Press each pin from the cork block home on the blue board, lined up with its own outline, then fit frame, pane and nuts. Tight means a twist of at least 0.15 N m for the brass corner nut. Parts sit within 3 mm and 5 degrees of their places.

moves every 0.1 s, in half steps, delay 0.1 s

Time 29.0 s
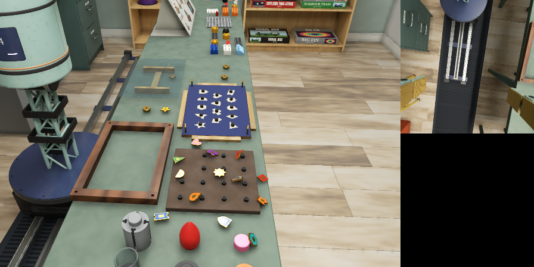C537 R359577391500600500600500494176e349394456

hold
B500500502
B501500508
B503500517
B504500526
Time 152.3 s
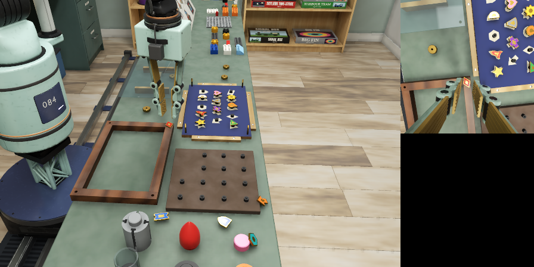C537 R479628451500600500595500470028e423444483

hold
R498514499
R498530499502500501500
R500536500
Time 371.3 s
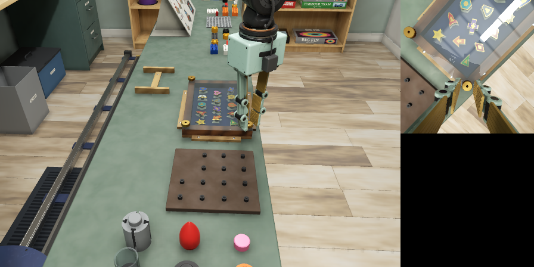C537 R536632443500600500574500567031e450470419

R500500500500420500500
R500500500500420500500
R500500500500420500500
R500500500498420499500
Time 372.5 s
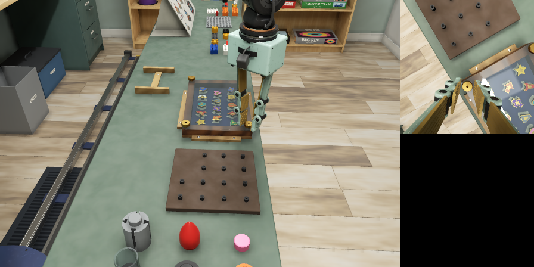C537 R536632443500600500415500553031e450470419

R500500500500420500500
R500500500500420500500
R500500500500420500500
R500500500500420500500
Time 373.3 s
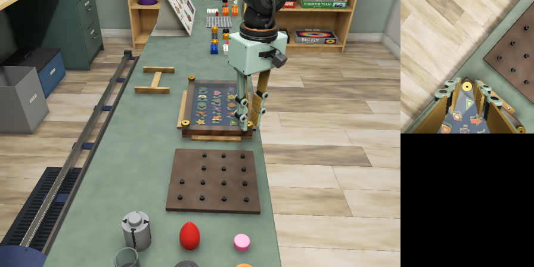C537 R536632443500600500422500437031e450471419

R500500500500420500500
R500500500500420500500
R500500500500420500500
R500500500500422500500
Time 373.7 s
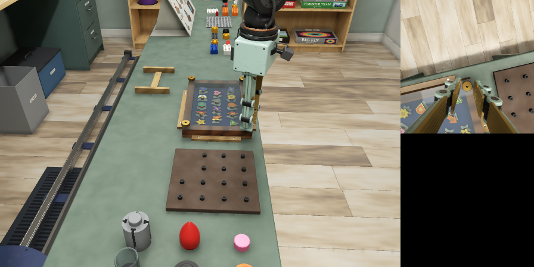C537 R536632443500600500473500404031e450471419

R500500500500446500500
R500500500500478500500
hold
hold
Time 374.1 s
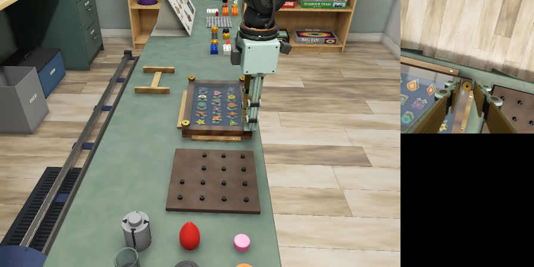C537 R536632443500600500506500400031e450471419

R500500500500500500486
hold
hold
hold
hold
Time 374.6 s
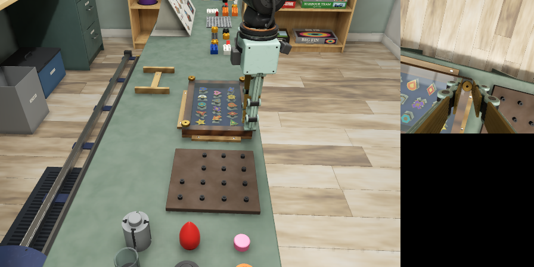C537 R536632443500600500506500400024e450471419

hold
R500500500500512500500
R500500500500542500490
R500500500500568500500
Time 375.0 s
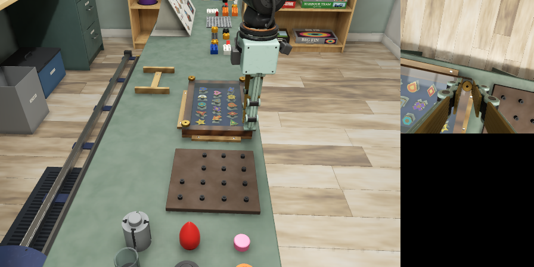C537 R536632443500600500491500400024e450471419

R500500500501578498500
R500500500501580498500
R500500500500580500500
R500500500502580501500
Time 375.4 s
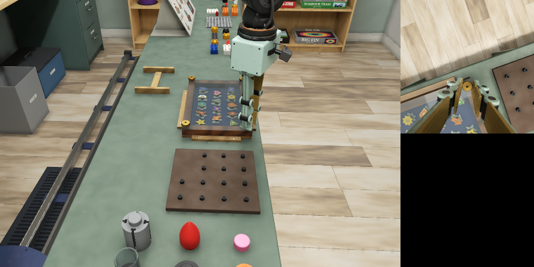C537 R536632443500600500436500423023e450470419

R500500500500582500500
R500500500500580500500
R500500500500580500500
R500500500500580500500
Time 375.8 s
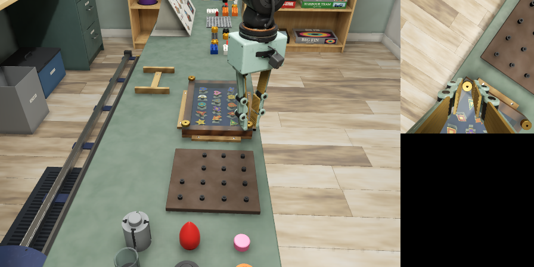C537 R536632443500600500403500475023e450471419

R500500500500580500500
R500500500500580500500
R500500500500580500500
R500500500500580500500
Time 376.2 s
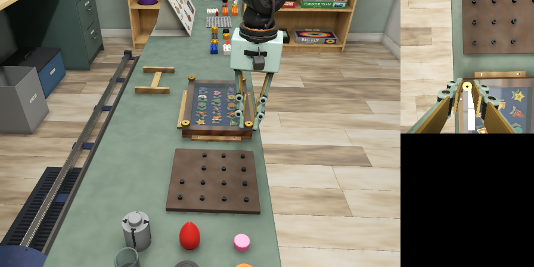C537 R536632443500600500406500535023e450471419

R500500500500580500500
R500500500500580500500
R500498500500580500500
R500498500500580500500
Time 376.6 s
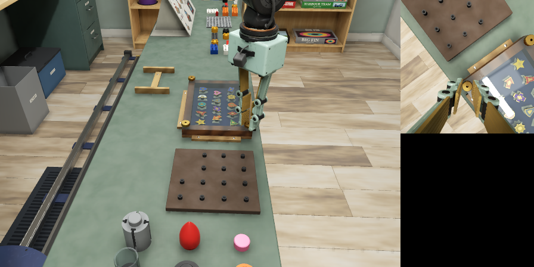C537 R536632443500600500444500583023e450471419

R500498500500580500500
R500498500500580500500
R500498500500580500500
R500498500500580500500
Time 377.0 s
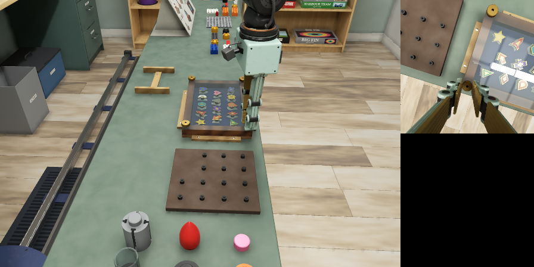C537 R536632443500600500503500600023e450471419

R500498500500580500500
R500498500500580500500
R500498500500580500500
R500498500500580500500
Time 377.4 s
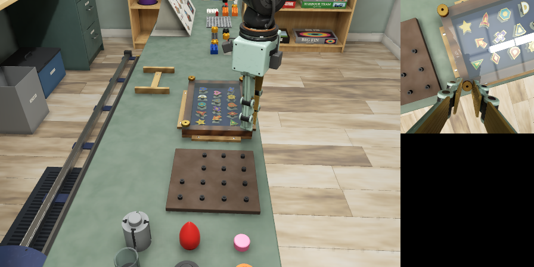C537 R536633443500600500560500580023e450471419

R500498500500582500500
R500498500500580500500
R500498500500580500500
R500498500500580500500
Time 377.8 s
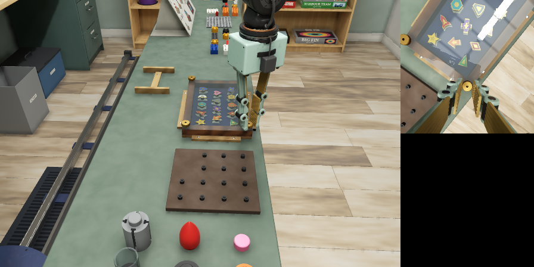C537 R536633443500600500595500530023e450471419

R500498500500580500500
R500498500500580500500
R500498500500580500500
R500498500500580500500
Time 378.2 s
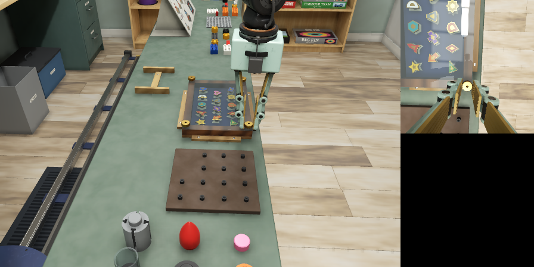C537 R536633443500600500595500469023e450470419

R500498500500580500500
R500498500500580500500
R500498500500580500500
R500498500500566500510
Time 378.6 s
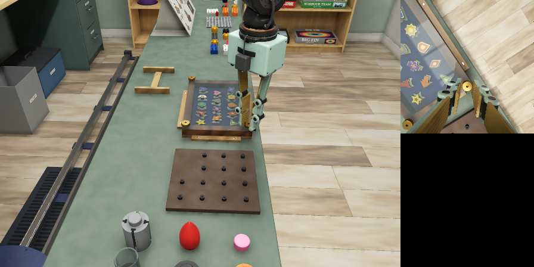C537 R536633443500600500560500420023e450470419

R500498500500534500508
hold
hold
hold
